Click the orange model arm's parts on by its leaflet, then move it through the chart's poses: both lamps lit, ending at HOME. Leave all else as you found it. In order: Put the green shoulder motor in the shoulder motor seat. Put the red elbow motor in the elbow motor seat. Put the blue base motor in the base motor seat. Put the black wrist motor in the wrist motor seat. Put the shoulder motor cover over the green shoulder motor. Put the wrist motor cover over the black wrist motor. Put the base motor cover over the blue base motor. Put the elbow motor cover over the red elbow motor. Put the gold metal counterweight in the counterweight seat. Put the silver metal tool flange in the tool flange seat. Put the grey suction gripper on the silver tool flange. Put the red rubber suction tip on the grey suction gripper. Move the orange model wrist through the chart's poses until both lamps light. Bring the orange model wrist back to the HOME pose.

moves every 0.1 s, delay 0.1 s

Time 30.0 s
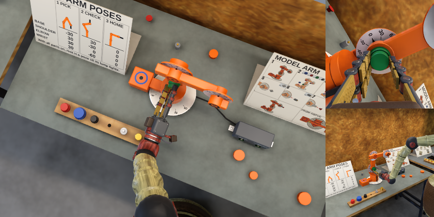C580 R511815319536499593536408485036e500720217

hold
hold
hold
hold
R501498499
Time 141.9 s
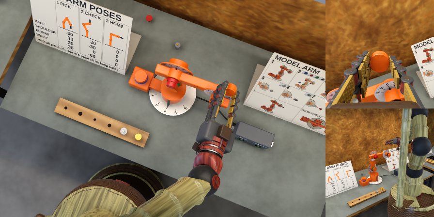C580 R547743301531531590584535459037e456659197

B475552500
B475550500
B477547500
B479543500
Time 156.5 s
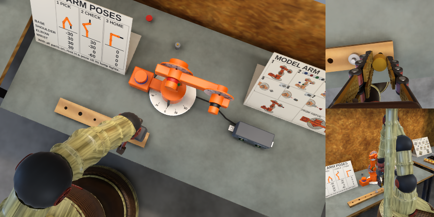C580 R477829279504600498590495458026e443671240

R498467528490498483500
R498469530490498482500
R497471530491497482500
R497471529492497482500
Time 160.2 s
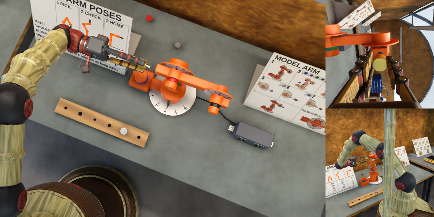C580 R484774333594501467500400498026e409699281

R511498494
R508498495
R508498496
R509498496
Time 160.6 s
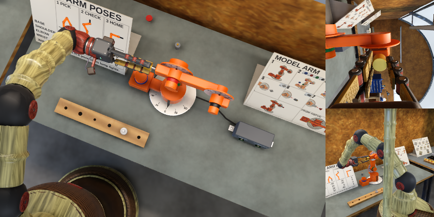C580 R488774331594501467500400498026e412699280

R510499495
R510501495
R509502495
R510503495
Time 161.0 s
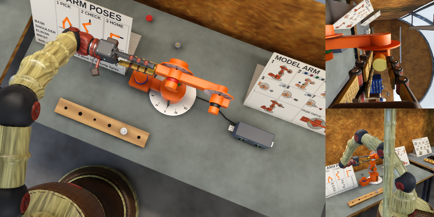C580 R491774331594501467500400498026e414699280

R512504494
R513504494
hold
hold
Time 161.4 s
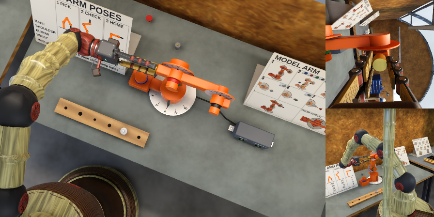C580 R492774330594500467499400497026e415699280

hold
hold
R505503496500500502516
R502500497
R502499497
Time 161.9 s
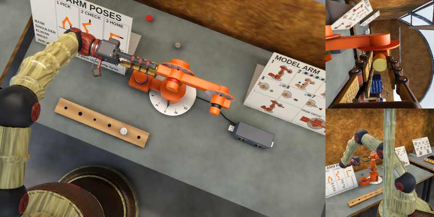C580 R492774330594500467499400497026e415699280

R500499498
R493499501
R481498504
R468500506501500502500
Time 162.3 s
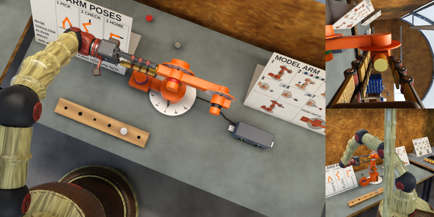C580 R491774331594501467500400497041e414699280

R463505504502500506500
R468510497504500512500
R476516489506500516500
R484519482507501519500
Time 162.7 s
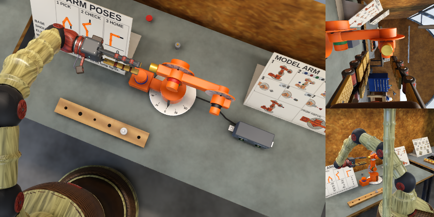C580 R477778332594513468512401494042e407696279

R488521479507501520500
R491520478507501520500
R492520478507501519500
R494520477507502520500
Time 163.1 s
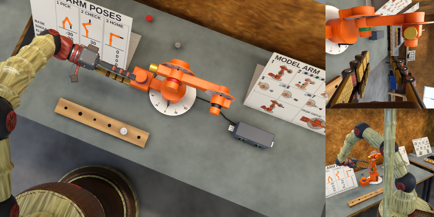C580 R472787323586540470537409484042e406686271

R494520476507502520500
R495519475508502520500
R496519474508502519500
R496518473507502519500
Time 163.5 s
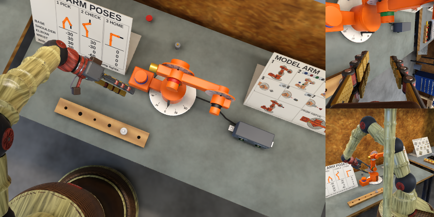C580 R469796314571565474560424475042e409676261

R496519473507502520500
R496518473508503520500
R496518472508503519500
R496519472508503519500
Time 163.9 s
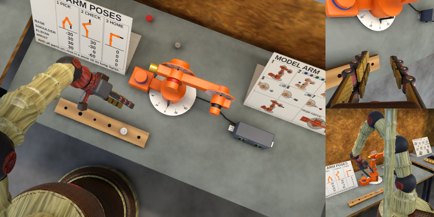C580 R467804303550584480577446465042e414669250

R495519472508503519500
R495520473508503519500
R495521473508503519500
R496523476508502518500
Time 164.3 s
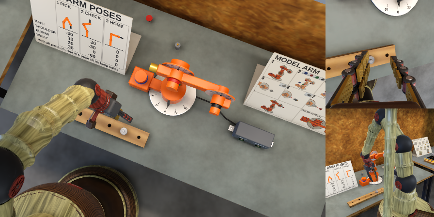C580 R465813292525596488586472458042e421664241

R496524479508502517500
R497526483507502514500
R497526486505502511500
R498523491503501507500
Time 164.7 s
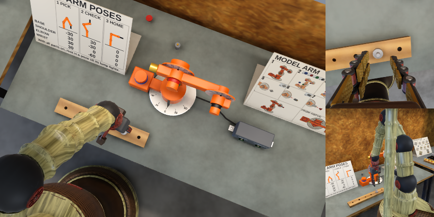C580 R464824284503600498588496453042e431665239

R498518495
R499510498
hold
hold
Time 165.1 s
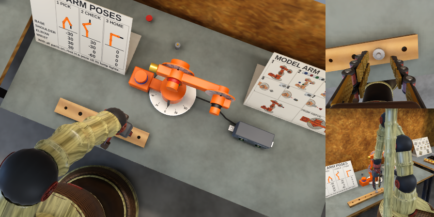C580 R463831282499600500588501453042e436670241

hold
hold
hold
R498498500
hold
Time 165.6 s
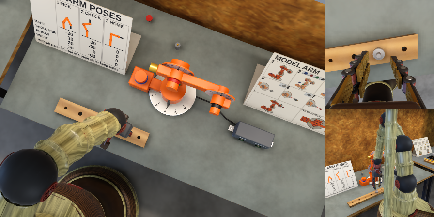C580 R463831282499600500588501453042e436670241

hold
hold
R499509499500500500484
R498519499500500499500
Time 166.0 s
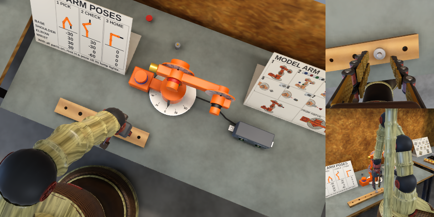C580 R463831283499600500588501453042e435670241

R498522499
R499516500
R499509498
hold
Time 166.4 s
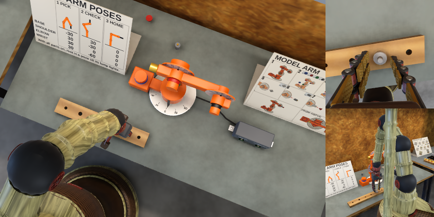C580 R462839283500600499588500453041e438675246

hold
hold
hold
hold
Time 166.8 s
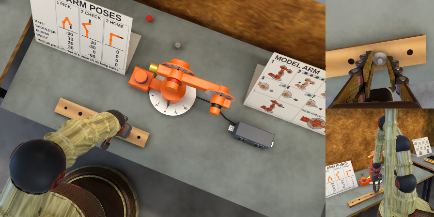C580 R462840283500600500588500453026e438676247

R500498499500500500474
hold
hold
hold
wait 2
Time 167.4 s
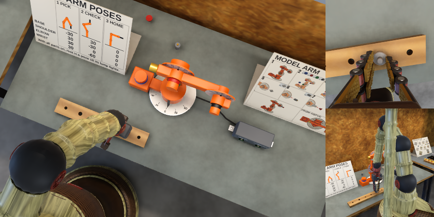C580 R462840282500600500588500453021e438675246

hold
hold
hold
hold
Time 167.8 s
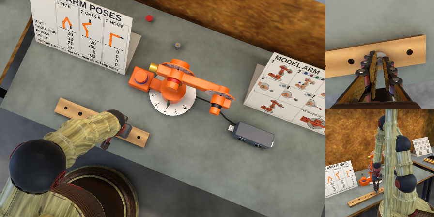C580 R462840282500600500588500453010e438675246

R499494500
R499485500
R501478499501500502500
R502476498502501507500
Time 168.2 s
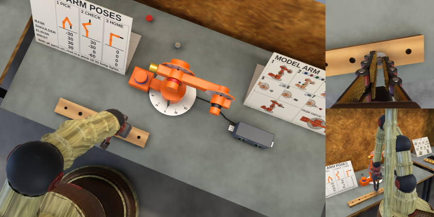C580 R462837283500600500588500453010e437674245

R505479496503502513500
R509481496505502516500
R511483495506502518500
R511483494507502518500
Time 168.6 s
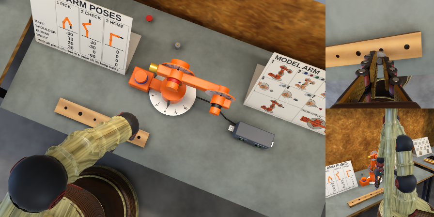C580 R464829281482598505585518451010e441670238

R510484493507502519500
R510484492508501518500
R511485492508500518500
R512486491507499518500
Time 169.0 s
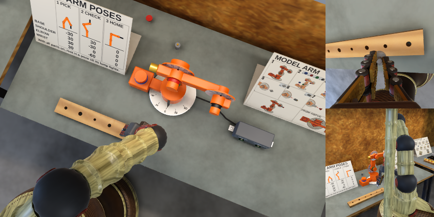C580 R469822279458589516576544453010e452673232

R511489490507498518500
R511491491507498516500
R511491491506498513500
R512491491504499510500
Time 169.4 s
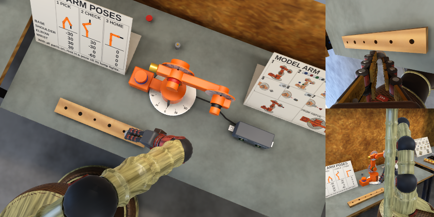C580 R474818275437575523564566460010e464680228

R509492493502499506500
R504495496
Re508501503
R498499499500500500500
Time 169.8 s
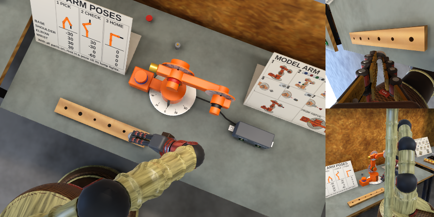C580 R478816273432569524559572463010e470683227

R499499499
hold
R499497499
R498492499e503495502
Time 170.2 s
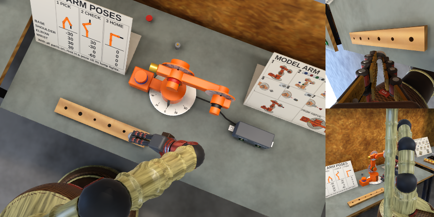C580 R478816273432569524559572463010e471683227

R498485500e503488503
R499478500e504481503
R499474499e503478502
R499469499e500474501
